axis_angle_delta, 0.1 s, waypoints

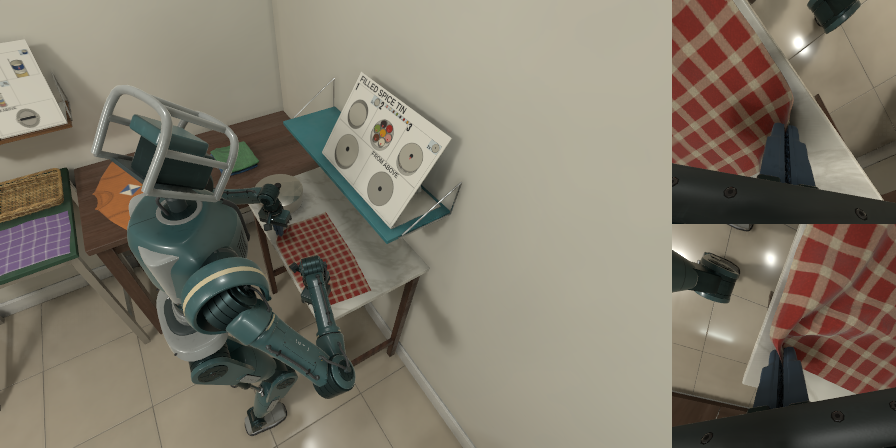R 310 -126 31, 8 1 -100, 81 58 7, 2. L 322 220 27, 8 0 -100, -65 76 -5, 2. Base. Camera 47 -676 1084, 34 58 -74, 87 -50 1

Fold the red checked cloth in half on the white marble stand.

right position: 0.1 0.0 0.0; rotation: 0.81 -0.58 0.10 0.4; gripper: 3.7
left position: 0.0 0.0 0.0; rotation: 0.83 0.52 -0.18 0.1; gripper: 3.7
base: 0.0 0.0 0.0
